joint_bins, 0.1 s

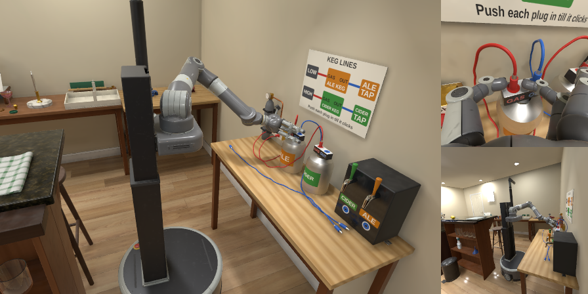R joints -72 76 -59 119 41 -39 148, 734 93 1008, 94 -22 -24, -22 -97 3, 26, tips 0 -26 158, 30 121 160, 0 23 160, -30 118 163. Torso joints 834. Base. Camera -102 -1112 1610, 28 84 -47, 95 -30 4

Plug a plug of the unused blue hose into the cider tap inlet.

127 127 128 129 128 128 128 42 128 128 128 128 128 128 128 128 128 128 127 129 128 128 128 128
